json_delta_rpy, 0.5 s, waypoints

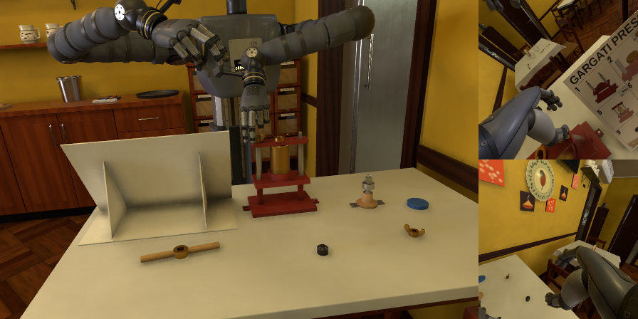R 528 -249 434, 20 54 -81, 93 15 33, 59, tips 15 10 124, 24 84 125, 6 84 125, -10 40 66, -22 39 60. L 408 -125 235, 1 -1 -100, -90 43 -1, 40, tips 17 -24 123, 24 -78 125, 6 -79 126, -10 -40 66, -22 -39 60. Camera 1201 -457 465, -89 33 -33, 37 93 -6

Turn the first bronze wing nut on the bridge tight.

{"right": {"position": {"x": -1.7, "y": 0.8, "z": 1.1}, "rotation": {"roll": -0.1, "pitch": -0.1, "yaw": 0.0}, "thumb": {"thumb_x": 0.0, "thumb_y": -0.2, "thumb_z": 0.0}, "index": {"index_x": 0.1, "index_y": 0.3, "index_z": 0.0}, "middle": {"middle_x": 0.0, "middle_y": 0.1, "middle_z": 0.0}, "ring": {"ring_x": 0.0, "ring_y": 0.1, "ring_z": -0.1}, "little": {"little_x": 0.3, "little_y": 0.1, "little_z": -0.5}}, "left": {"position": {"x": -10.6, "y": 13.5, "z": -1.2}, "rotation": {"roll": 0.2, "pitch": 0.2, "yaw": -0.1}, "grip": 0.68, "thumb": {"thumb_x": -1.9, "thumb_y": 26.1, "thumb_z": 0.5}, "middle": {"middle_x": 0.0, "middle_y": -0.2, "middle_z": 0.0}, "ring": {"ring_x": 0.0, "ring_y": 0.3, "ring_z": 0.2}, "little": {"little_x": 0.2, "little_y": 0.0, "little_z": 0.1}}}
